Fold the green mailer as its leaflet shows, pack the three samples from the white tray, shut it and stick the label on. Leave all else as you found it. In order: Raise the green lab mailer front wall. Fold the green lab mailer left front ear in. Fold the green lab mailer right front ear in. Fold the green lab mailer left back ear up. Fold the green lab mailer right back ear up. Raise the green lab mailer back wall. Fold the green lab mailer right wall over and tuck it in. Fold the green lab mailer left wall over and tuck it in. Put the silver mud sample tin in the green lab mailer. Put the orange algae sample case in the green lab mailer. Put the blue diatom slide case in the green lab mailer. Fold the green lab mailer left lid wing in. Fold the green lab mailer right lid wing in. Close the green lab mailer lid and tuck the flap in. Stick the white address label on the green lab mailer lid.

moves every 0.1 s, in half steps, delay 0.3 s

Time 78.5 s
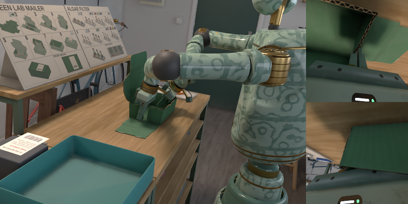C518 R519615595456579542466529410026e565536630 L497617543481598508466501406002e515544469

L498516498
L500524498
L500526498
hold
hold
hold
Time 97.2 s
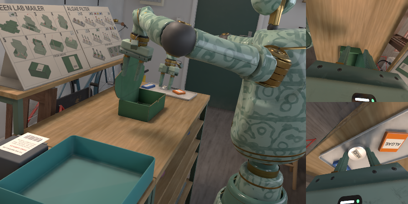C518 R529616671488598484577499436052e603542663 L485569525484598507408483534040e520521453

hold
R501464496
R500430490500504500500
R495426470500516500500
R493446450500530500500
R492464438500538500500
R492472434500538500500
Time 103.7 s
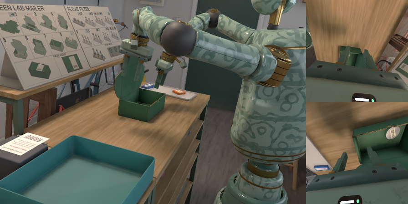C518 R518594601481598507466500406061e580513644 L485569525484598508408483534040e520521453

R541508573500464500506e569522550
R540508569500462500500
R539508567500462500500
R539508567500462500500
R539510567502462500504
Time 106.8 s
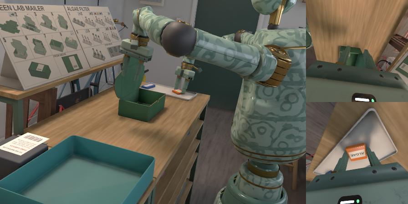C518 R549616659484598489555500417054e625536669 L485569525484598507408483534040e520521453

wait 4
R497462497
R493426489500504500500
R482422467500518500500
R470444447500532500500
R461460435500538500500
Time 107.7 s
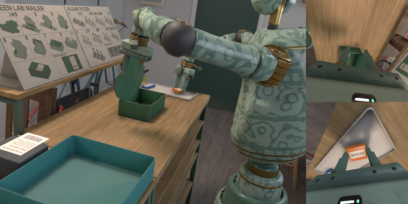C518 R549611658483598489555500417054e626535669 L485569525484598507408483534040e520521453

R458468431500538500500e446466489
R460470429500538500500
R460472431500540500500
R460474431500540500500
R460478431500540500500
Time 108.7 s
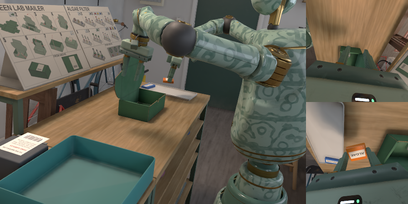C518 R528593623481598503489501401054e597518658 L485569525484598507408483534040e520521453

R459498415500522502500
R459502407 L502500500
R458502403
R457504401498500500500
R460510404
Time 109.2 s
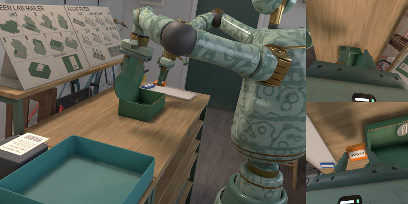C518 R518592604482598508466501406054e581512644 L485569525484598507408483534040e520521453

R472536428
R482566457
R492592483
R499598496
R502572502
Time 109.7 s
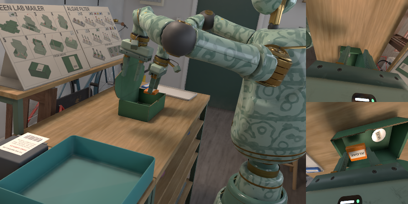C518 R508598581482598508465501406054e566515625 L485569525484598507408483534040e520521453

R502538502
R502512502
R502502502500500500510
R501502504500500500508
R500500502
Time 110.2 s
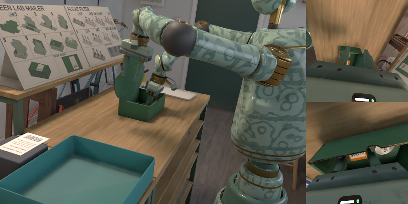C518 R507616580481598507465500406054e561528622 L485569525484598507408483534040e520521453

hold
hold
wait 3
R508454498500500500503e507462503
R516412497
R519396504
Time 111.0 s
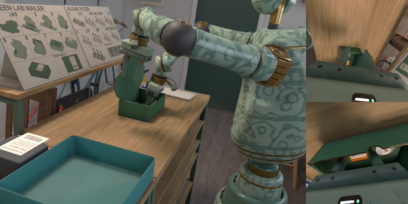C518 R507616580481598507465500406062e561528622 L485569525484598507408483534040e520521453

R522410518
R527442549
R531472583
R533490601
R534494605
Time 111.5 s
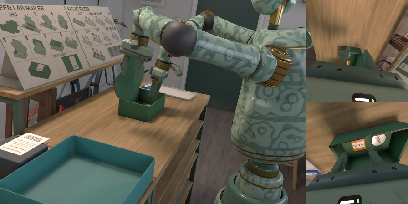C518 R511598581481598507465500406065e566515625 L485569525484598508408483534040e520521453

R527496605502502500500
R517498605502504500500
R499504605502508500500
R485510606500512500510
R477512608500514500500
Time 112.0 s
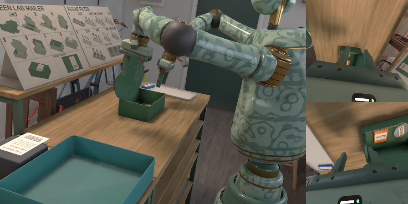C518 R519594606481598507465500406065e581513644 L485569525484598508408483534040e520521453

R474512606502514500514e516520517
R474512606502514500500e506518509
R474512604502514500510
R474518604500514502500
R474524602500514502504
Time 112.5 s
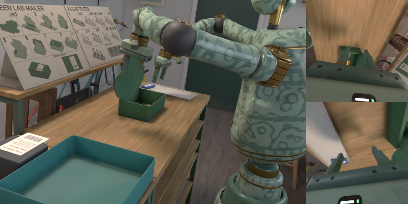C518 R515597637483598509455500411087e589520654 L485569525484598507408483534040e520521453

R474528596502514502500
R478530587502512502500
R486520556
R493508524500504502500
R495500503
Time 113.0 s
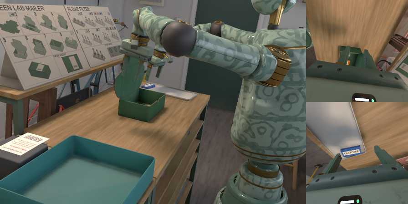C518 R508603664484598511444501417101e586530653 L485569525484598507408483534040e520521453

R498498498
hold
hold
R505534503500496500500
R505566505500494500495
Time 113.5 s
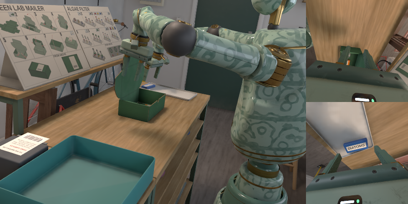C518 R507605669484598512442500419101e584532652 L485569525484598507408483534040e520521453

R505562505
R502532502
R502508500
hold
hold
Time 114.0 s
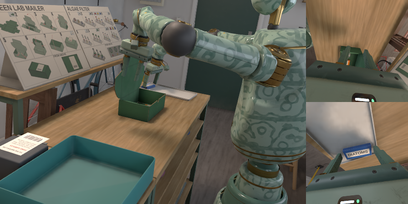C518 R507615670484598511444500417096e584538652 L485569525484598507408483534040e520521453

R500500500500500500484
hold
hold
hold
hold
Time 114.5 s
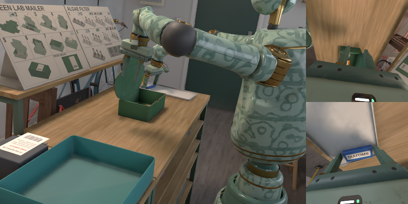C518 R507616670483598511444500417094e584539652 L485569525484598507408483534040e520521453

R502498500500500500493
R502498500500500500504
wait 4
R501460496e505470503 L480498523510502490497
R503426485500498500500 L461498544518502480500
R506420456500494500500 L451498554523502474500
R512442426500490500500 L451498556523502474500
R516454408500490500500 L451496554523502476500
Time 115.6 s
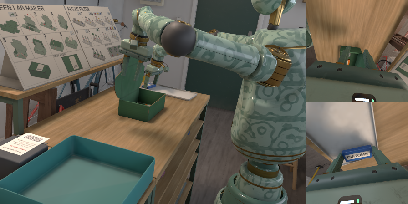C518 R508611670483598512444500417084e585533653 L482569528489599512407486534037e518523457

R517460400500488498500 L454494551522502479493
R518464396500488498500e500460492 L471496533515502486500
R518466398500488498500e495460487
R519472393498488498500e490464484
R517480394498488498500
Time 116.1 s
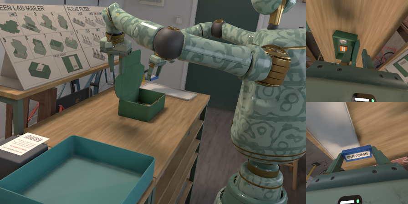C518 R510598651482598511451501413084e589524654 L471569540510595529406499535030e515527472

R517492394500486500500
R511494395500486500500
R499496394
R483498395498494498500
R466502403
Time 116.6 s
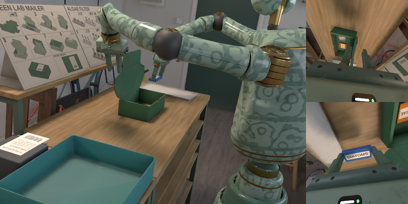C518 R515593622481598509462501407084e584515648 L469569542512594532406500535030e515528475

R454502406
R452502404
R452500404500500502500
R453504408
R455514416e457518417
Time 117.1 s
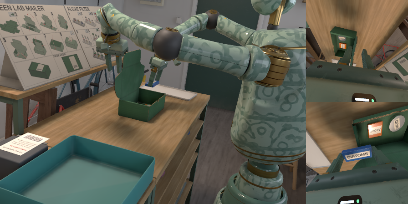C518 R508593598482598507465501406084e572514635 L469569542512594532406500535030e515528475

R463540443
R471568472
R476590495
R481594506
R489568507
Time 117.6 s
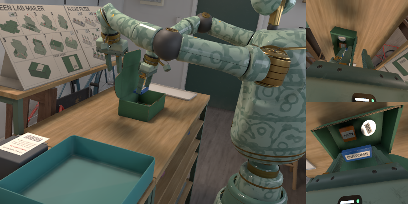C518 R496599575482598508465501406084e558523612 L469569542512594532406500535030e515528475

R497536505
R501512504
R503504503500500500510
R502500502500500500508
hold
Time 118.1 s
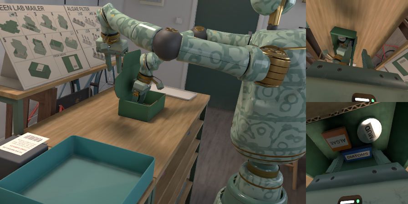C518 R492616576482598508465501406084e556534610 L469569542512594532406500535030e515528475

hold
hold
hold
R508454498 L502498500500500500497
R516412497
R520396496500498500500e516424515 L502498500
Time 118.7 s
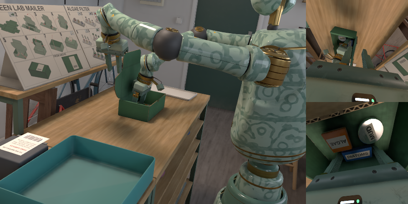C518 R493616576482598508465501406092e556534610 L469569542512594532406500535030e515528475

R522404499502494500500
R530414506503482497500
R538426514505470495493
R541434520505464495500
R540438522505462495482
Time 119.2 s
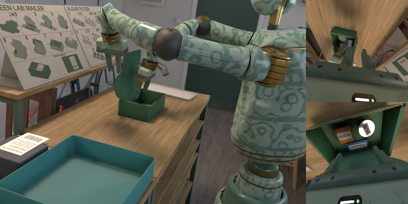C518 R497595575481598508469501405092e561517615 L469569542512594532406500535027e515528475

R540440522505462495500
R539442520507460494489 L502502502
R537442520507462494500 L506520507500498500500e500504498
R529440520507462494489 L511538512500496500500
R512440518505462495500 L514548515500496500500
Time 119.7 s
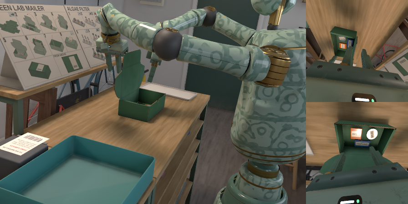C518 R506580580482598506497506400074e567510624 L469569542512594532406500535027e515528475

R495440515505462495492 L511546514500496500495
R478440513505462495500 L508530508
R466440512505462495500 L505510503502498500486
R463442510505462497500
R465448510505462497500 L500498500500500500490
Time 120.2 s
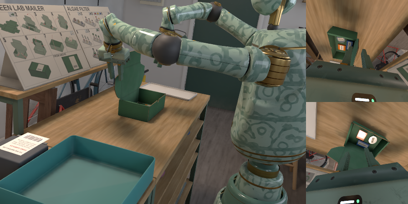C518 R511564585484599506532511406044e573505629 L471578545511594532405500532024e514532474

R467460509505462497500 L500498500
R469472509505462497500
R469482507504464499500
R469492507504464499500
R471500507505462497500
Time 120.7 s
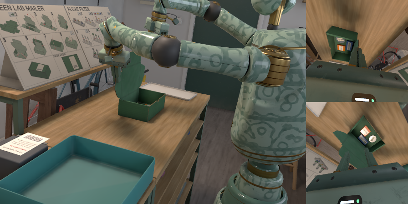C518 R501550588487599505566512426044e568505622 L472579545511594533405500532002e514533474

R471506508505462497500
R475508506504466499500
R479508505504470499500
R487504505504480499500 L502498500
R494502501502488500500
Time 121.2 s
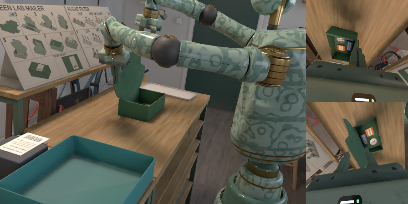C518 R493549590489599504587512453044e563511616 L472580545511594533405500532002e514533474

hold
hold
R497528503500498502500
R492558508502496502497
R490572510502496502500e493532514
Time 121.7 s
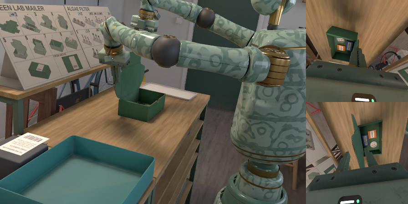C518 R490550590489599505593512466044e562512613 L472580545511594533405500532002e514533474

R492564508502496502500
R497540503
hold
hold
R502498500500500500494
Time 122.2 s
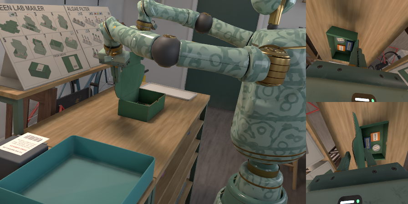C518 R488565592488599506594513469041e561520616 L472579545511594533405500532002e514533474

hold
hold
hold
R500498500500500500481
hold
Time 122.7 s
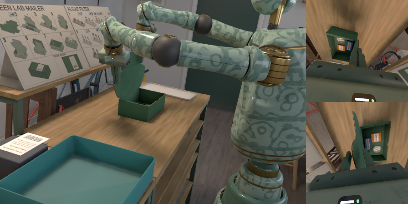C518 R488566592488599506594513469035e561520617 L472580545511594533405500532002e514533474

R502498500500500502484
R504500499505500515500
R506500499508500529500
R508500498510498537500
R506500499512498536500
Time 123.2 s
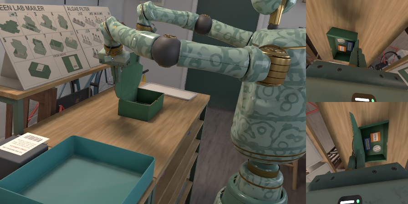C518 R488566592486599507594515469002e561520617 L472580545511594533405500532002e514533474

R505500497512498536500
R505502497512498536500
R507502496511496539500
R507502496510496537500
R505502497512496534500
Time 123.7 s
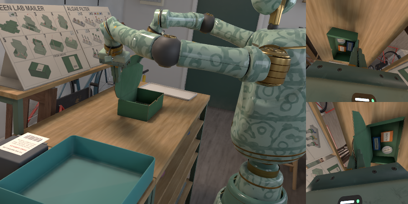C518 R489566592453586518582550473002e568519631 L472580545511594533405499532002e514533473

R505504497512496534500
R506504499512496536500
R506506499512496536500
R506506499512498534500
R505506497512498534500
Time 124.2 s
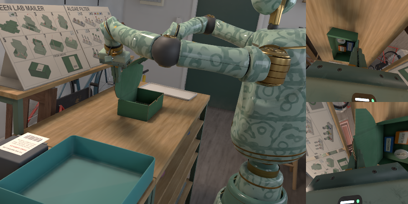C518 R490567592427563526560577481002e570521636 L472580545511594533405499532002e514533473

R503508497512496534500e497528503
R504508499512496534500e496530501
R504508499511496532500
R504508499511498532500
R504510499511498532500
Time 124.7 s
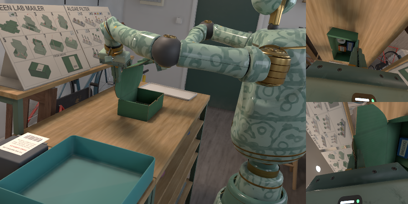C518 R490567591410532531530595491002e569529636 L472580545511594533405499532002e514533473

R504510499511498532500
R502508500508498519500
hold
hold
R502504502496498482500e503472505
